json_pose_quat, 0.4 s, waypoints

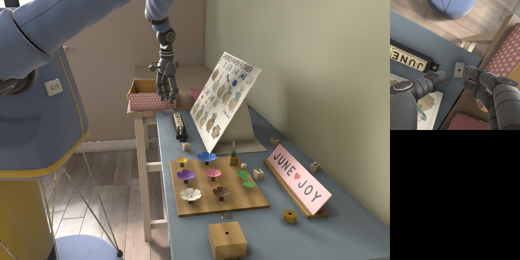R 463 336 886, -1 7 -100, -55 83 6, 34, tips 0 -29 177, 15 27 178, -15 27 178. Camera 591 -907 1235, -1 93 -38, 100 1 0
{"arm": {"position": [0.463, 0.336, 0.886], "rotation": [0.004, -0.288, 0.957, 0.034], "gripper": 0.034, "thumb": [0.000, -0.029, 0.177], "index": [0.015, 0.027, 0.178], "middle": [-0.015, 0.027, 0.178]}}

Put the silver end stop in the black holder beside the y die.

{"arm": {"position": [0.460, 0.348, 0.867], "rotation": [0.006, -0.253, 0.967, 0.038], "thumb": [0.000, -0.029, 0.176]}}
